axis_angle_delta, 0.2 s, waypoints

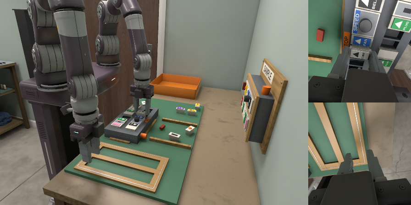R 294 -332 83, 0 1 -100, 0 -100 -1, 33. L 326 9 86, 0 1 -100, -100 0 0, 44. Base. Camera 630 -747 481, -28 87 -40, 95 32 3

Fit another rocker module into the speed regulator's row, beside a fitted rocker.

right position: 0.0 0.0 0.0
left position: 0.0 0.1 -1.2; rotation: -0.64 -0.76 0.06 0.1; gripper: 3.4
base: 0.0 0.0 0.0
